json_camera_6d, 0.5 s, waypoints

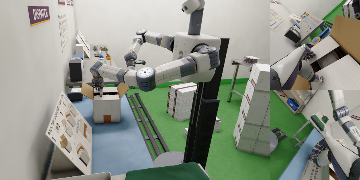R -16 -25 1373, -15 97 18, 30 22 -93, 15, tips 15 32 124, 21 62 126, 4 62 126, -12 63 122, -27 65 109. L -230 12 1316, -4 91 41, 20 41 -89, 79, tips 15 1 124, 21 -93 125, 4 -94 126, -12 -94 121, -28 -95 107. Base. Camera 702, 3 -92 -38
{"right": {"position": [-0.016, -0.025, 1.373], "rotation": [0.944, 0.083, 0.320, 0.296, 0.218, -0.930], "gripper": 0.015, "thumb": [0.015, 0.032, 0.124], "index": [0.021, 0.062, 0.126], "middle": [0.004, 0.062, 0.126], "ring": [-0.012, 0.063, 0.122], "little": [-0.027, 0.065, 0.109]}, "left": {"position": [-0.230, 0.012, 1.316], "rotation": [0.979, -0.050, 0.199, 0.202, 0.413, -0.888], "gripper": 0.079, "thumb": [0.015, 0.001, 0.124], "index": [0.021, -0.093, 0.125], "middle": [0.004, -0.094, 0.126], "ring": [-0.012, -0.094, 0.121], "little": [-0.028, -0.095, 0.107]}, "base": [0.000, 0.000, 0.000]}

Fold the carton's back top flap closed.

{"right": {"position": [-0.091, -0.046, 1.349], "rotation": [0.889, 0.258, 0.378, 0.318, 0.245, -0.916], "gripper": 0.015, "thumb": [0.015, 0.031, 0.124], "index": [0.021, 0.062, 0.126], "middle": [0.004, 0.062, 0.125], "ring": [-0.012, 0.063, 0.122], "little": [-0.027, 0.065, 0.109]}, "left": {"position": [-0.230, 0.014, 1.316], "rotation": [0.979, -0.052, 0.198, 0.201, 0.417, -0.886], "gripper": 0.063, "thumb": [0.015, -0.011, 0.125], "index": [0.021, -0.087, 0.126], "middle": [0.004, -0.091, 0.126], "ring": [-0.012, -0.095, 0.121], "little": [-0.028, -0.095, 0.107]}, "base": [0.000, 0.000, 0.000]}
